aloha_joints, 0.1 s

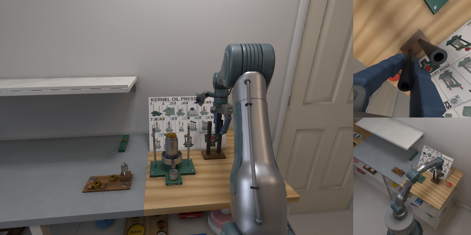R joints 10 30 80 0 70 49, 630 -110 134, 0 -1 -100, 86 51 0, 17. Torso joints 71. Base. Camera -180 167 515, 93 -8 -35, -9 -100 -1
[0.179, 0.531, 1.390, -0.007, 1.214, 0.863, 0.19, 0.071, 0.000, 0.000, 0.000]

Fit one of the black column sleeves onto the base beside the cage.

[0.180, 0.512, 1.331, -0.006, 1.291, 0.862, 0.10, 0.071, 0.000, 0.000, 0.000]
